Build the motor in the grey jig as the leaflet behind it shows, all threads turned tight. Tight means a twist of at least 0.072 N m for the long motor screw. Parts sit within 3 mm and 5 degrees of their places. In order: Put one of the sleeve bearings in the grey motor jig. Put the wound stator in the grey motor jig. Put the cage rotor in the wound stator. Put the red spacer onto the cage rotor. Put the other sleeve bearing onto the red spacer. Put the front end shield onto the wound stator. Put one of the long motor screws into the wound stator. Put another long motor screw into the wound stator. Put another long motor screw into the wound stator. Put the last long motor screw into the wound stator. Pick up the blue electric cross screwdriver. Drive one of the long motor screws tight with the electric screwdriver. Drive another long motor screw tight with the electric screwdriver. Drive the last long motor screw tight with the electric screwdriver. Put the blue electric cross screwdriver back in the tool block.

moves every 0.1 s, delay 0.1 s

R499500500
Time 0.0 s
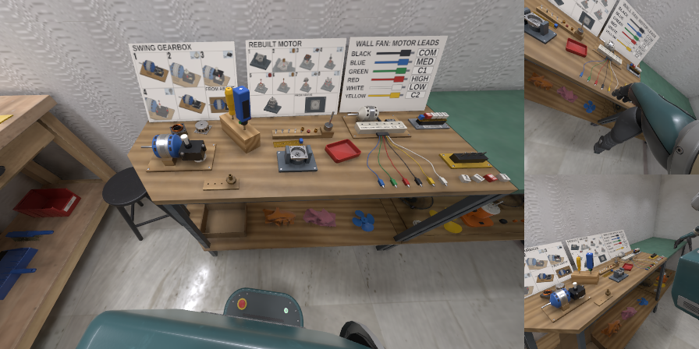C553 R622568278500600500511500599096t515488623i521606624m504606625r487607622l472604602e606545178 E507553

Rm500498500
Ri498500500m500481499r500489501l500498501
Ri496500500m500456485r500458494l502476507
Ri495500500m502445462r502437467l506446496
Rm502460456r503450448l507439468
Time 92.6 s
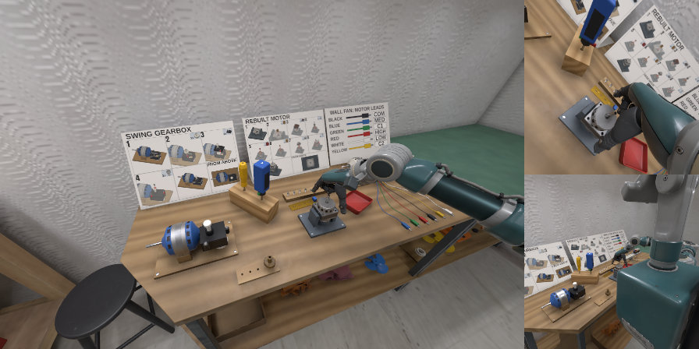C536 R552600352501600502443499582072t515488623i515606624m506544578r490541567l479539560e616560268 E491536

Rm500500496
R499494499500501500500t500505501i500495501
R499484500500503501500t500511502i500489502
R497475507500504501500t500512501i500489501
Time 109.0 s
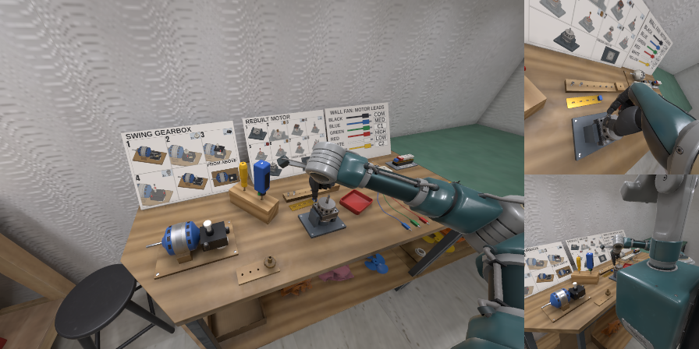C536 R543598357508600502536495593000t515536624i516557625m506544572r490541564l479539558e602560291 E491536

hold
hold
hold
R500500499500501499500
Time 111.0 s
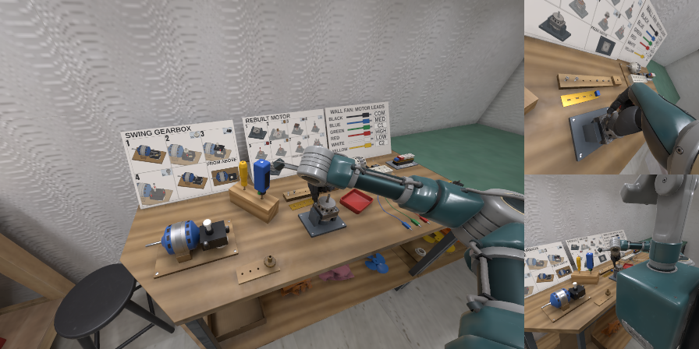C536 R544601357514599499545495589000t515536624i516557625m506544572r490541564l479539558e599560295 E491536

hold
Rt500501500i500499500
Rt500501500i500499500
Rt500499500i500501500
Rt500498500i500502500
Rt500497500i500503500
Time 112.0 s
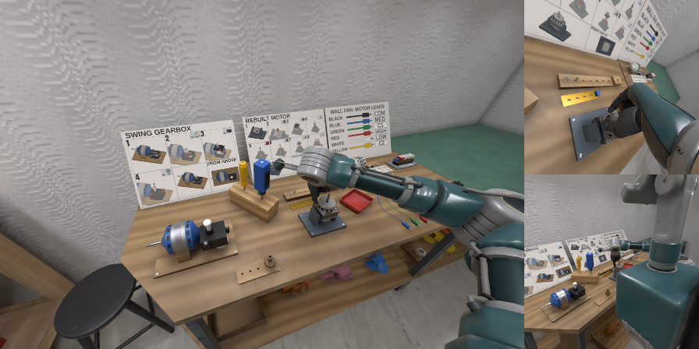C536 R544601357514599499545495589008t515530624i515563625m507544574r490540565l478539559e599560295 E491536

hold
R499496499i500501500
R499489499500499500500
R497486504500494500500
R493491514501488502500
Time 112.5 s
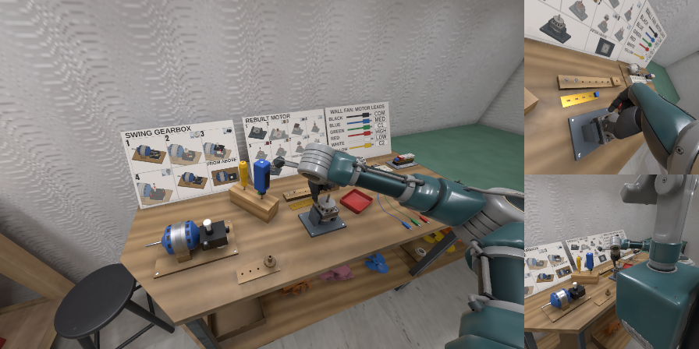C536 R544598358514599499542495591009t515530624i515563625m507544574r490541566l478539559e599559295 E491536

R490499522501484503500
R489506524500482503500
R488510524500481503500
R488513524501481504500
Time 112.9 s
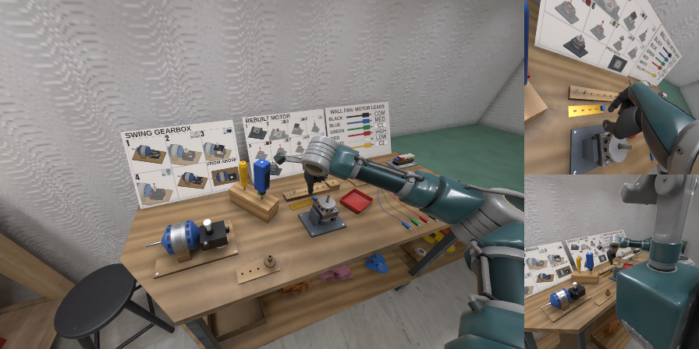C536 R540600368510600502518497598009t515530624i515563625m507544574r490541566l478539559e598560295 E491536

R489514524501481504500e500504500
R490515523501481503500
R489515523501481503500
R490518522501481504500
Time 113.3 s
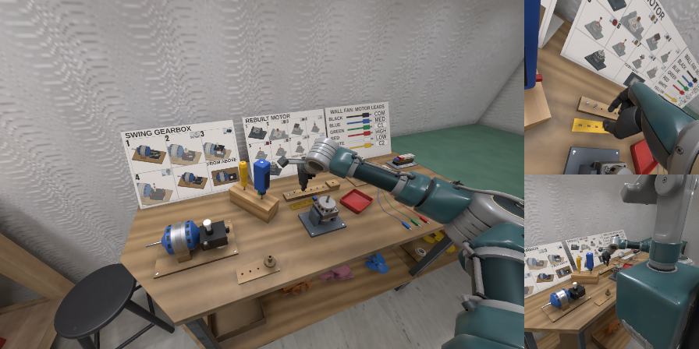C536 R534607380503600504486496599009t515530624i515563625m507544574r490541566l478539559e597562296 E491536

R491517519501483504500
R494517513501486503500
R496512507501490502500
R498506502
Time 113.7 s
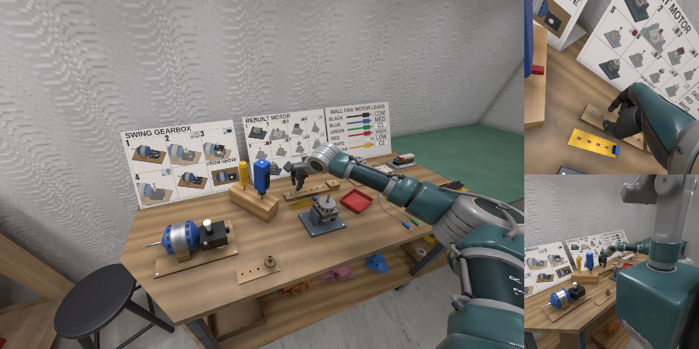C536 R532613385499600505470495595009t515530624i515563625m507544574r490541566l478539559e595566298 E491536

hold
hold
hold
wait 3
R499505499
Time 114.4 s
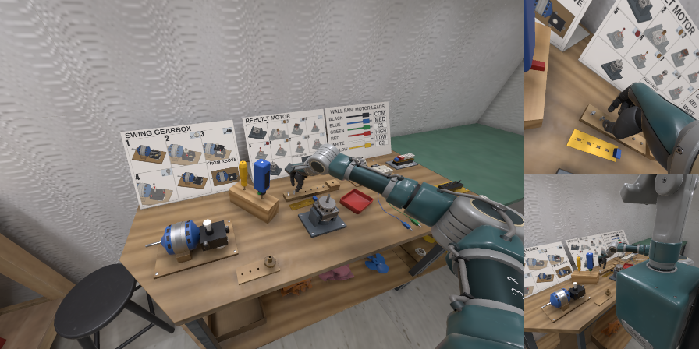C536 R532613385498600505469495595009t515530624i515563625m507544574r490541566l478539559e595566298 E491536

R499511499
R499513499
R499510499
R499506498
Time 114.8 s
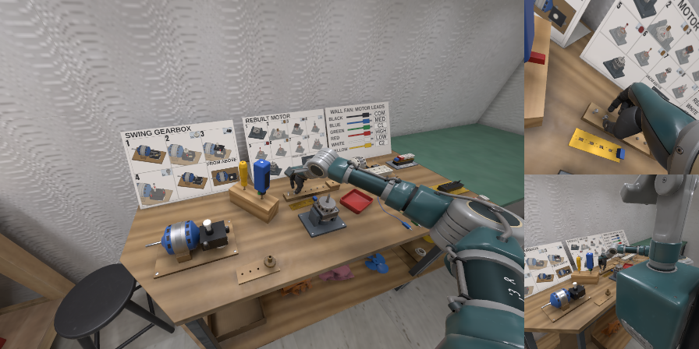C536 R532618385498600505469495595009t515530624i515563625m507544574r490541566l478539559e595568298 E491536

hold
hold
hold
Rt500505500i500495500
hold
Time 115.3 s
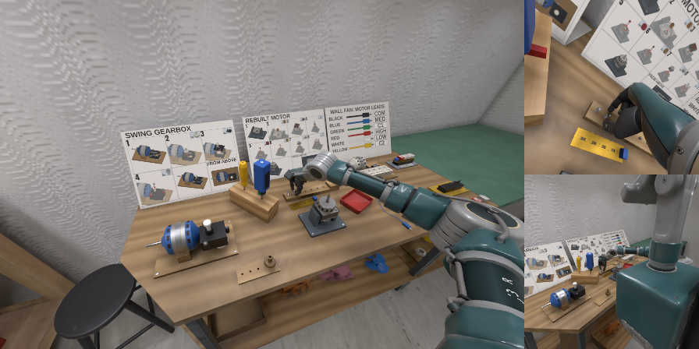C536 R532619385498600505469495595005t515532624i515561626m507544574r490541566l478539559e595568297 E491536

Ri500495500
Ri500498500
Ri500498500r500500499
Rt500501500r499500500
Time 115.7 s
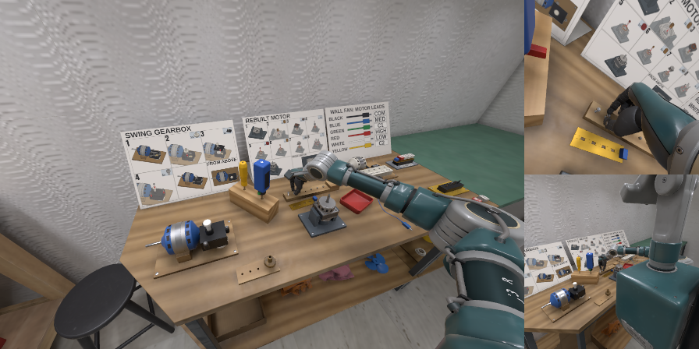C536 R532619385498600505469495595001t515535624i516558626m507544574r490541566l478539559e595568297 E491536

Ri500498500
Rt500502499i500498499m500499499r500500499
Ri500497499l501500499
Rm500500498
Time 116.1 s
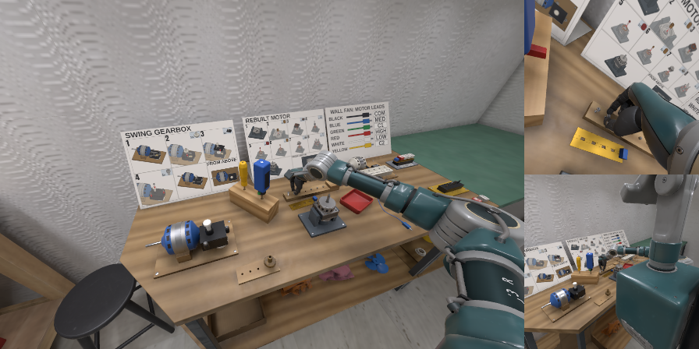C536 R532619385498600505469495595000t515535624i516556625m507543573r490540565l479539559e595568297 E491536

Rr500500499
Ri500499500
Rt501502500l500500499
R499496499
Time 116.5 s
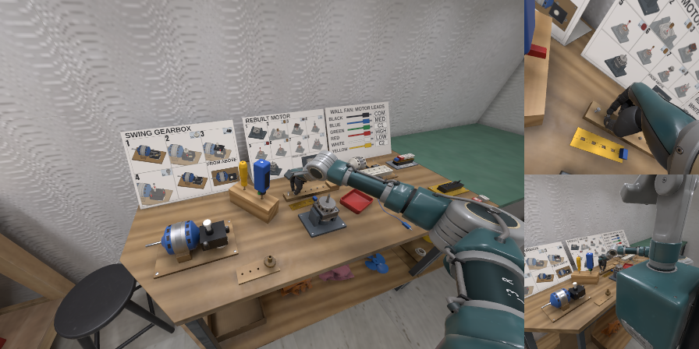C536 R532619385498600505469495595000t515535624i516557626m507544572r490540564l479539558e595568297 E491536

R499490499
R500482498500498500500t500502500i500498499
R502476497500496500500
R506474493500492501500e509488492
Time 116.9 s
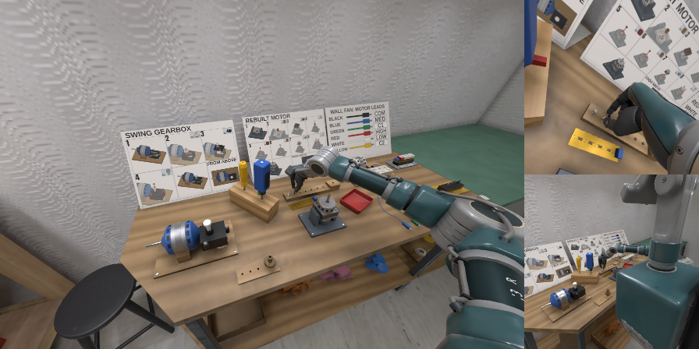C536 R532612385498600505466495594000t515535624i516556625m507544572r490540564l479539558e596566297 E491536

R512474486500487501500
R518476481500484501500
R520480478499482500500
R521481478499482500500
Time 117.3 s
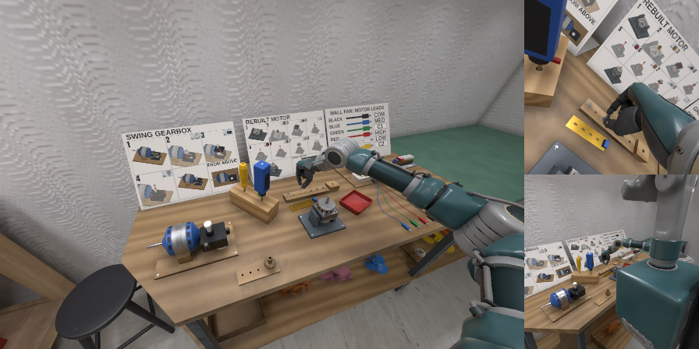C536 R540603377497600504443495582000t515535625i516556625m507544572r490540564l479539558e603564290 E491536

R521482478499483501500
R522483477499483501500
R522485476499482501500
R522487477499483501500
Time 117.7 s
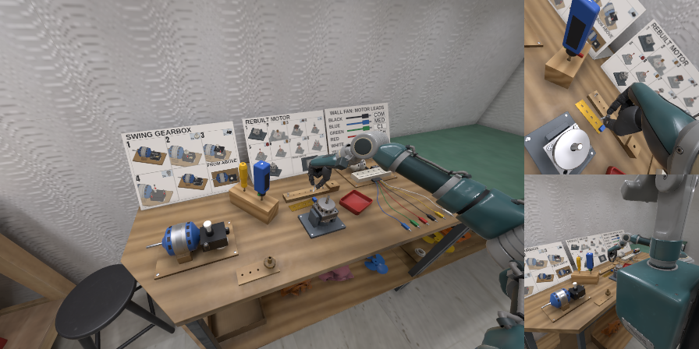C536 R549597368495600502427494568000t515535625i516556625m507544572r490540564l479539558e609562282 E491536

R522491477499484500500
R517499482499487500500
R509508490499492500500
R502511496
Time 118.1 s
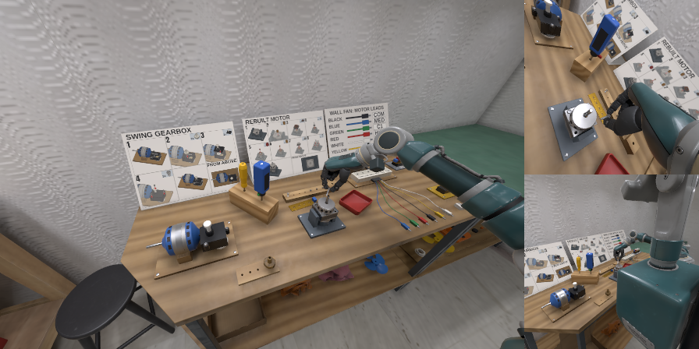C536 R556596362494600501415495553000t515535625i516556625m507544572r490540564l479539558e611562277 E491536

hold
hold
R499499498500500500500
hold
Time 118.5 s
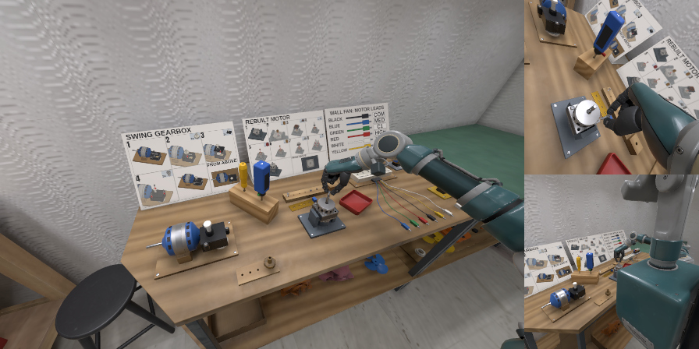C536 R556598361494600500415495553000t515535625i516556625m507544572r490540564l479539558e612563277 E491536

hold
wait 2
R499500499
R499502497500500499500
R498503496500500498500
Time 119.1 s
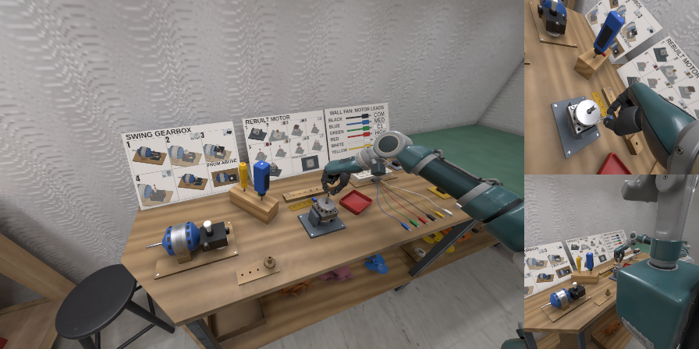C536 R556599361495600500415495553000t515535625i516556625m507544572r490540564l479539558e612563277 E491536

R498503496500500497500
R499503497
R499503498
R499503498
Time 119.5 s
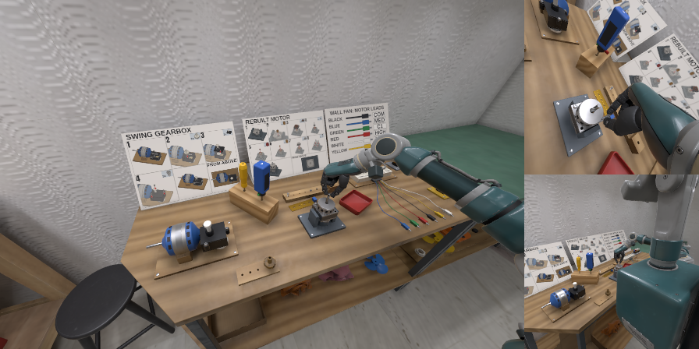C536 R556600360497600500415498553000t515535625i516556625m507544572r490540564l479539558e612563277 E491536

R499502499
R499502499
R499502499
R499502499
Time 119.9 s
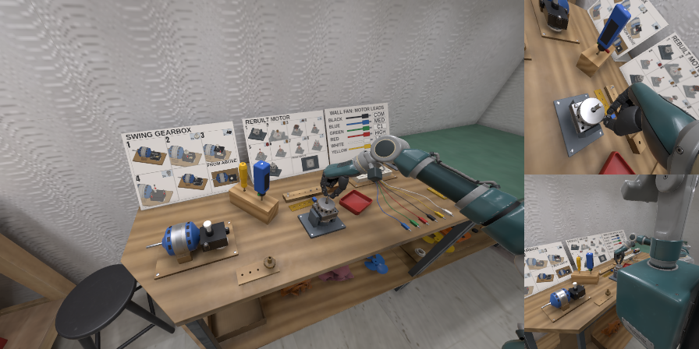C536 R556602360497600500415498552000t515535625i516556625m507544572r490540564l479539558e612563276 E491536

R499501499
R499501499
hold
hold
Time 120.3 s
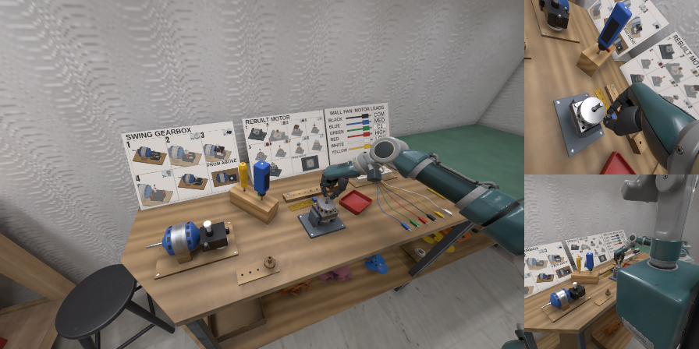C536 R556602360497600500415498553000t515535625i516556625m507544572r490540564l479539558e612563276 E491536

hold
Rt500501500i500499500
Rt499500500i500499500
Rt500499500i500501500
Rt500498500i500502500
Rt501497500i500503500
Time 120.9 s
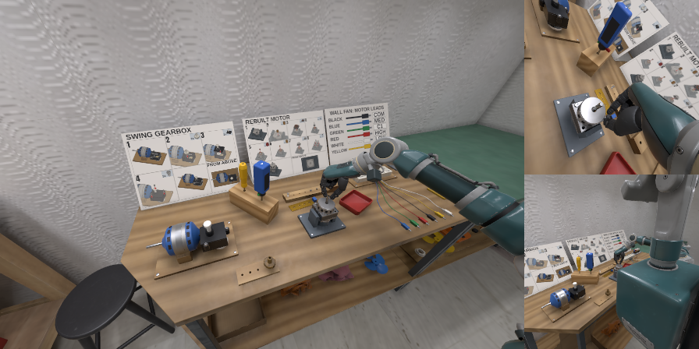C536 R556602360497600500415498553002t515534625i516557625m507544572r490540564l479539558e612563276 E491536

Rt500496500i499504500
Ri499505500m500500501r500500501l500500501
Rm500500502
Rr500500502l500500502
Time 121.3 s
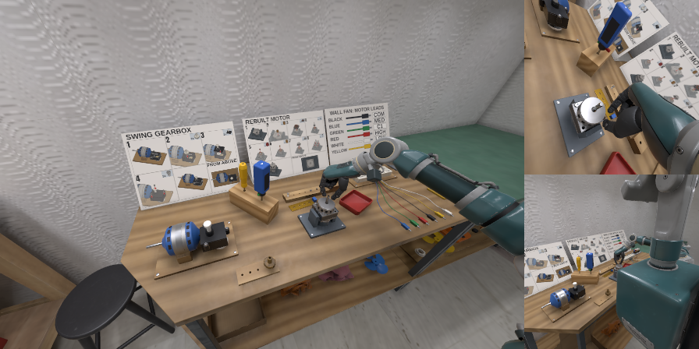C536 R556602360497600500415498553008t515530625i515563625m507544574r490540565l479539559e612563276 E491536

Rr500500501
R499496498i500501500
R499490498
R495487502500502500500
R488489507500505500500
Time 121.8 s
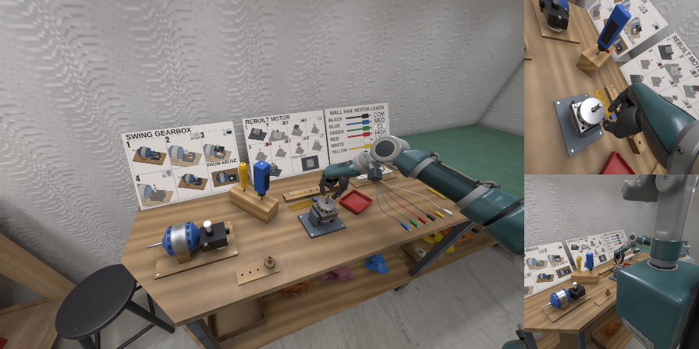C536 R556600360497600500415497553009t515530625i515563625m507544574r490540566l479539560e612563277 E491536

R480496513500509500500
R473504518501512500500e489500518
R468511522501513500500e486501521
R465515524502515500500
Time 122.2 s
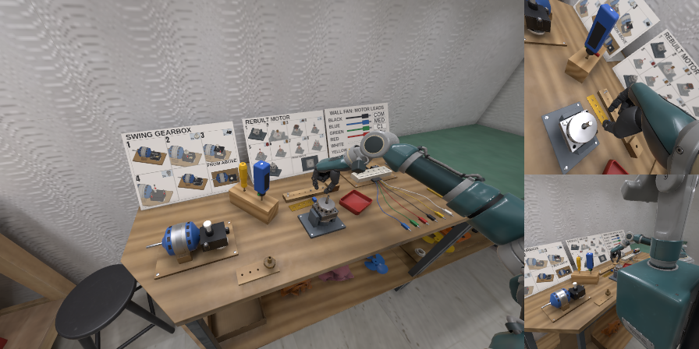C536 R547599367497600501424497564009t515530625i515563625m507544574r490540566l479539560e607563284 E491536

R465518524502516500500
R466519523502516500500
R470518520502514500500
R474517517502512500500
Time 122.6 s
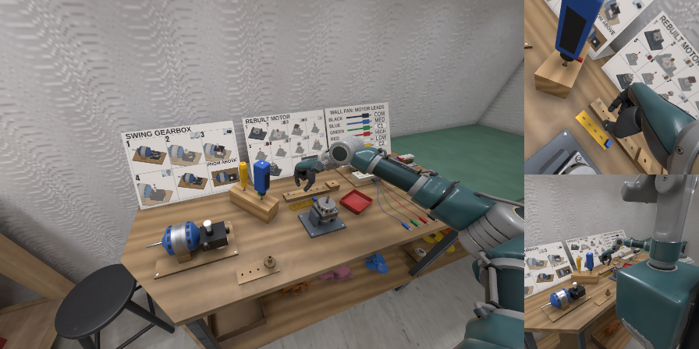C536 R533607378497600503440496580009t515530625i515563625m507544574r490540566l479539560e599565294 E491536

R481516512501510500500
R487515507501508500500
R493510503
R497504500501502500500
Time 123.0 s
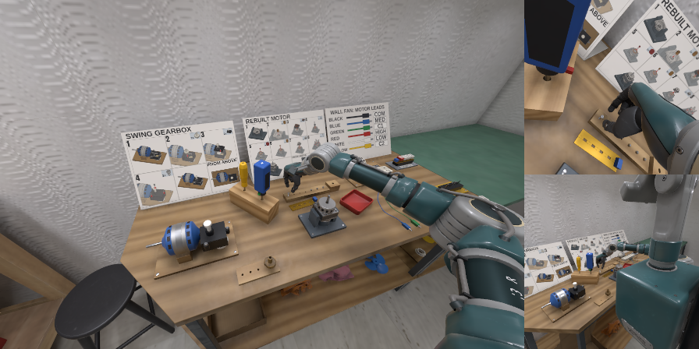C536 R526614383497600504451495587009t515530625i515563625m507544574r490540566l479539560e594567298 E491536

R499500500
R499499499
hold
hold
hold
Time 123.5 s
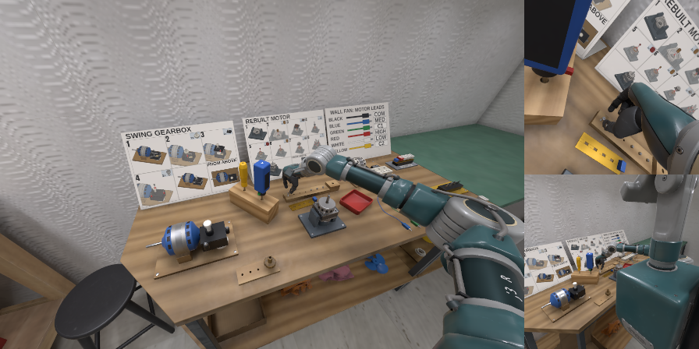C536 R525614383497600505452494588009t515530625i515563625m507544574r490540566l479539560e594567299 E491536

hold
R500506499
R500512499
R499513499
R499510499
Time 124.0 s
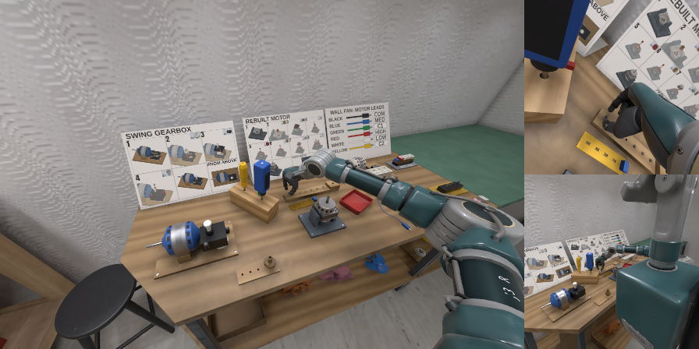C536 R526618383497600505452494588009t515530625i515563625m507544574r490540566l479539560e594569298 E491536

R499506499
hold
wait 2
Rt500506500i500495500
hold
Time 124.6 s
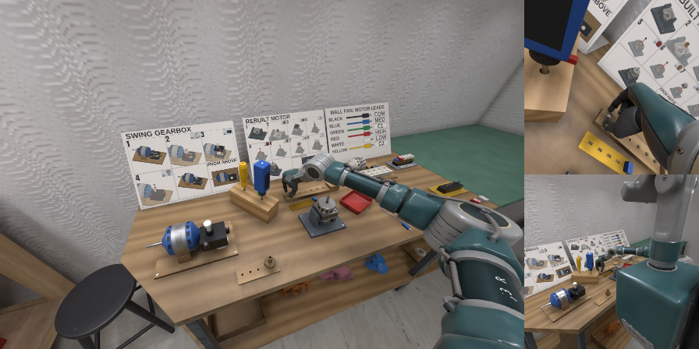C536 R525620383497600505452494588008t515530625i515563625m507544574r490540566l479539560e594570298 E491536

Rt500506500i500495500
Rt500503499i500498499
Rt500502499i500498499m500500499r500500499l500500499
Rt500502499
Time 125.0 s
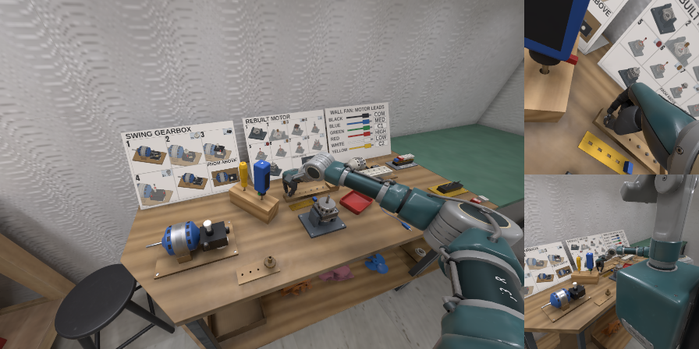C536 R526620383497600505452494588000t515536624i516558625m507544574r490540566l479539560e594570298 E491536

Ri500498500m500500498r500500498
Rl501500499
hold
hold
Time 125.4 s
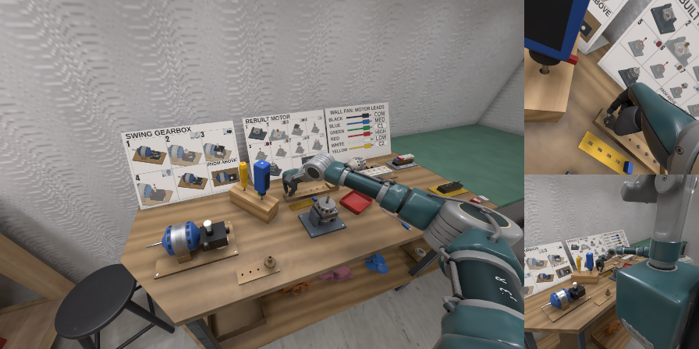C536 R526620383497600505452494588000t515536624i516558625m507544572r490540564l479539558e594570298 E491536

R499492498
R499484498e501492500
R501475496500503500500e503488499
R505470493500507500500e506488496
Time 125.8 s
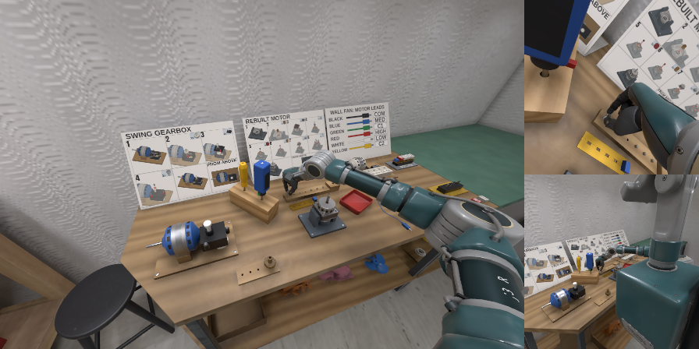C536 R526616383497600505452494588000t515536624i516558625m507544572r490540564l479539558e594567298 E491536

R512468487500512500500e511489491
R518467481500516500500e516486486
R522468476500519500500
R523469475500519500500
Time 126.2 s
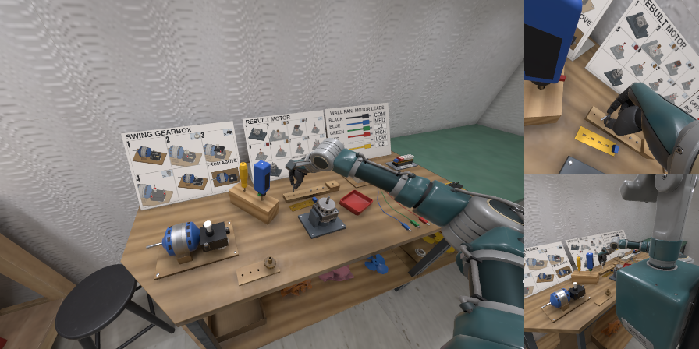C536 R532602377498600506471494595000t515536624i516558625m507544572r490540564l479539558e601561292 E491536

R523470475500519500500
R524471475499519500500
R525471474499519501500
R526473473500519501500
